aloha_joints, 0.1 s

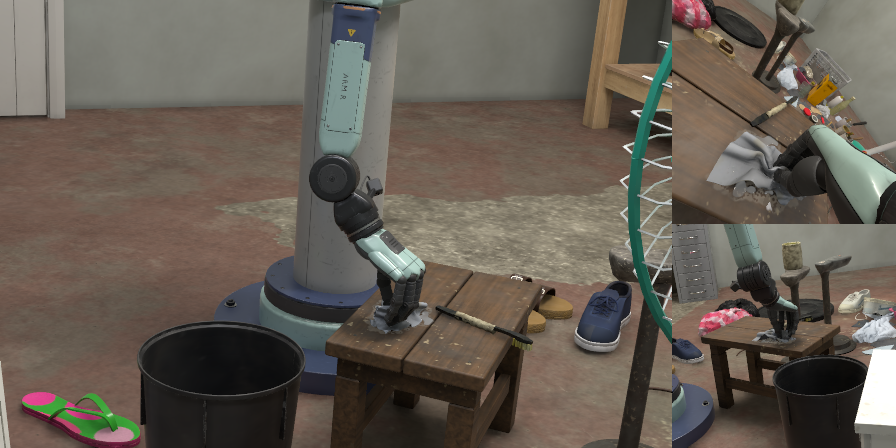R joints -26 108 -4 60 -79 -37 21, 407 285 285, 0 0 -100, -2 100 0, 0, tips 15 40 125, 22 52 126, 3 46 125, -13 47 121, -28 49 109. Camera 1919 831 995, -86 -38 -33, -42 90 7
[-0.459, 1.884, -0.076, 1.054, -1.387, -0.652, 0.359, 0.00, 0.015, 0.040, 0.125, 0.022, 0.052, 0.126, 0.003, 0.046, 0.125, -0.013, 0.047, 0.121, -0.028, 0.049, 0.109]

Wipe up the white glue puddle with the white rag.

[-0.443, 1.893, -0.100, 1.028, -1.416, -0.672, 0.393, 0.00, 0.019, 0.076, 0.105, 0.018, 0.029, 0.115, 0.005, 0.038, 0.120, -0.013, 0.047, 0.121, -0.028, 0.049, 0.109]
